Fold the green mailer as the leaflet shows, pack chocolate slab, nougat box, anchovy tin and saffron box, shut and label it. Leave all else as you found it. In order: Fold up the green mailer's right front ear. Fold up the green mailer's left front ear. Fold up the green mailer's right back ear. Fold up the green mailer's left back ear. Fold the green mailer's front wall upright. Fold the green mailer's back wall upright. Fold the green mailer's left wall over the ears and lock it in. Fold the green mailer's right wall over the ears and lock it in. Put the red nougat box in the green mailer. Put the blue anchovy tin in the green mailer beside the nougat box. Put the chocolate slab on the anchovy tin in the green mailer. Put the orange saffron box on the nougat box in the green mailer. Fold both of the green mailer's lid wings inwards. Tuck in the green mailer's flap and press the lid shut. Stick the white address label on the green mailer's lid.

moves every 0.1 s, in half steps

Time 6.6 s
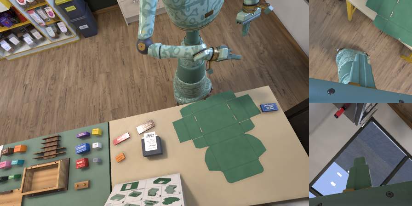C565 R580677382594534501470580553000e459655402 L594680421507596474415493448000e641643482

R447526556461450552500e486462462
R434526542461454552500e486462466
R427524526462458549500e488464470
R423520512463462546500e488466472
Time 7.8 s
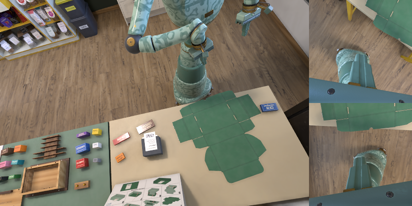C565 R536683383523597488412515455000e451637388 L593680421507596474415493448000e641643483

R462484476481490519500e496486493
R471488483486492516500
R478490487488494512500
R485492490491496508500
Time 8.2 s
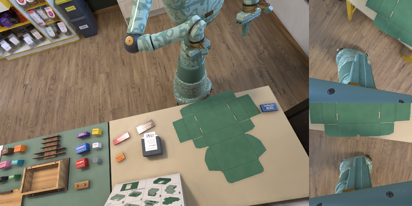C565 R530681379514597479414501449000e450634387 L593680421507596474415493448000e641643482

R492496495
hold
hold
R500498500500498500500 B501500499
B503497497
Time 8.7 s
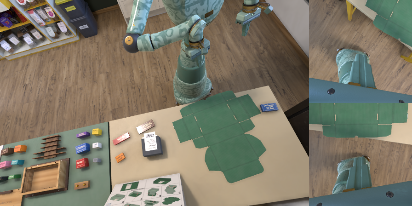C565 R529681379513597478414500448000e450633387 L593680421507596474415493448000e641643482

R500500500500500500500 B508494494
B513491490
B517488487
B521485484
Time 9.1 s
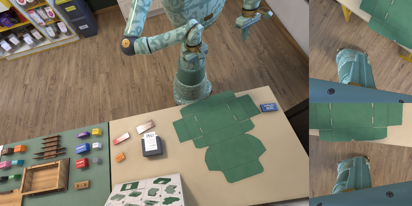C565 R525681371513597477413500451000e446633383 L591680411506596474413493451000e641643473

R499500498 B524482481
B526480479
B527479478
B528479477
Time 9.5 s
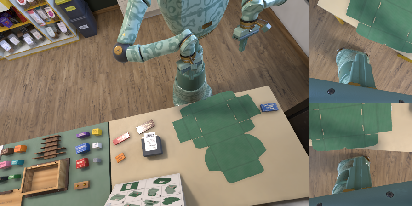C565 R516681358511597477410500457000e439633374 L584680393505596474410493457000e638643453

B529479477
B528479478
B527480479
B524482481
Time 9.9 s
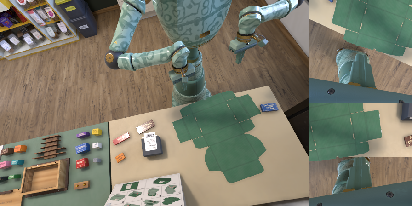C565 R506681344510597476407500463000e430633366 L576680374503596473407493463000e634643430

B521484483
B517487486
B513491489
B509494493
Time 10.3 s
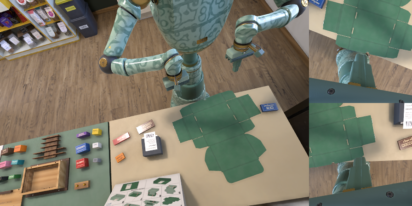C565 R500681337509597476406500466000e424633361 L571680365502596473406493466000e631643416

hold
hold
hold
hold
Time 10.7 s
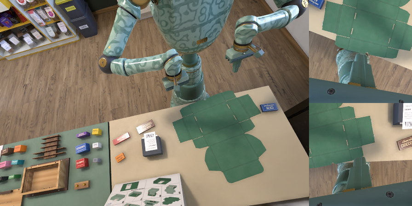C565 R499681336509597475406500467000e423633360 L571680364502596473406493467000e630643415

hold
hold
hold
R501506502e499504498 L501506502e504498495
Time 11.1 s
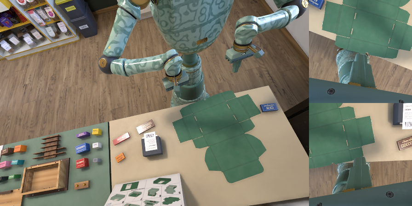C565 R499681336509597476406500467000e423633360 L571680364502596473406493467000e630643415

R499516503e498510497 L501516502e509500492
R500524500e498520497 L500524500e508508490
R500532500e500528496 L500532500e508518490
R500540500e500536496 L500540500e508526493
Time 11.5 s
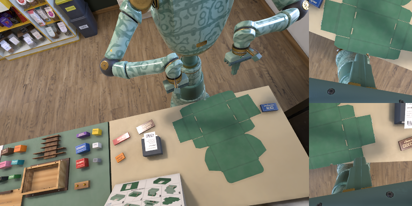C565 R499687336509597476406500467000e423637359 L571686364502596473406493467000e632645413

R500548500e499540498 L501550502e507532496
R500548500e500540500 L501550502e505532497
R501544502e499538498 L501544502e504532495
R499544503e499540498 L500542500e503534493
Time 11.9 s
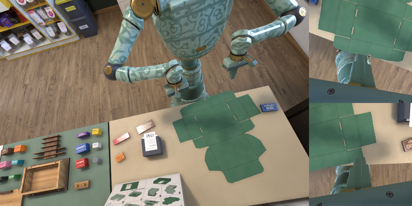C565 R500698336509597475406500467000e423646359 L571697364502596473406493467000e633652412

R500542500e499540498 L500542500e503536493
R500542500e499540498 L498542501e503536493
R500538500e500538496 L498538501e503534493
R500540500e500538496 L500538500e503534493
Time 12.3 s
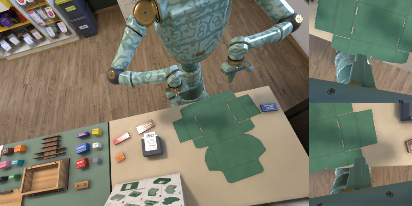C565 R500707336509597475406500467000e423655359 L571706364502596473406493467000e634660411

R498540501e501540497 L501540502e503536493
R498542501e499542498 L501542502e503538493
R500544500e501542497 L500544500e503538493
R501542502e500542496 L500542500e503538493
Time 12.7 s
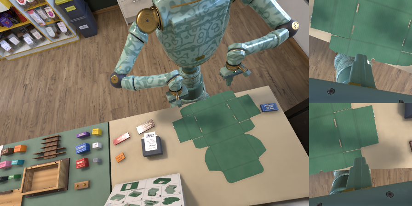C565 R499715336509597476406500467000e423664358 L571714364502596473406493467000e635668410

R500540500e500540496 L500540500e503536493
R500542500e500540496 L501542502e503536493
R500544500e500542496 L501544502e503538493
R500542500e500542496 L500542500e502538492
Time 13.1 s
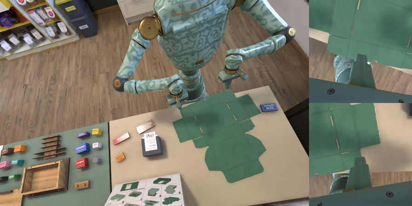C565 R499726336509597476406500467000e423673357 L571725364502596473406493467000e636676408

R501540502e500542496 L500540500e502538492
R501538502e500540496 L500538500e504536491
R498540501e500540496 L501540502e504536491
R498542501e500540496 L500542500e504536491
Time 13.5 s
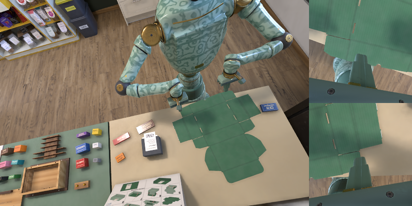C565 R499734336509597476406500467000e422682356 L571733364502596473406493467000e637684406

R500540500e500540496 L498542501e503536489
R501540502e500540493 L499540503e503536489
R501536502e500538493 L500536500e504532488
R500530500e499536491 L500530500e505528485
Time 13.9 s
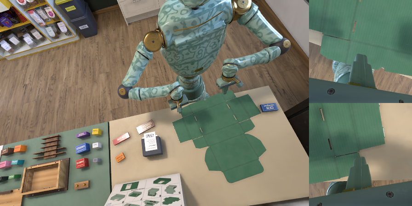C565 R500743336509597476406500467000e422690355 L571742364502596473406492467000e638692404

R500522500e499528491 L500522500e504522484
R498514501e499518494 L501514502e504510488
Le501498495
hold
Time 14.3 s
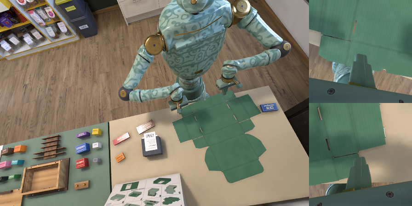C565 R499745336509597475406500467000e422694353 L571744364502596473406492467000e639694402

hold
hold
hold
R497532502 L496532498
